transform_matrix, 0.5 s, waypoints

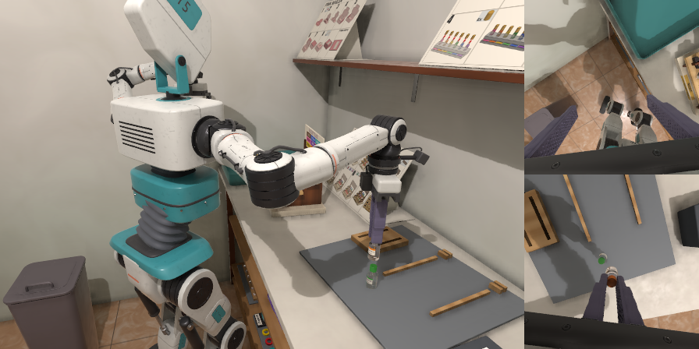R 170 -606 985, 0 -2 -100, -83 -56 1, 17. L 351 266 1116, 0 0 -100, 51 -86 0, 128. Base. Camera -528 -824 1407, 72 59 -36, 63 -78 -1
right matrix: 0.558 -0.830 -0.001 0.170 -0.829 -0.558 -0.018 -0.606 0.015 0.010 -1.000 0.985; gripper: 0.017
left matrix: 0.862 0.506 0.002 0.351 0.506 -0.862 0.000 0.266 0.002 0.001 -1.000 1.116; gripper: 0.128
base: 0.000 0.000 0.000

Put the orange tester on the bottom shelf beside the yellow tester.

right matrix: 0.603 -0.798 -0.002 0.202 -0.798 -0.603 0.001 -0.421 -0.002 0.001 -1.000 1.006; gripper: 0.000
left matrix: 0.862 0.507 0.002 0.351 0.507 -0.862 -0.001 0.266 0.001 0.002 -1.000 1.116
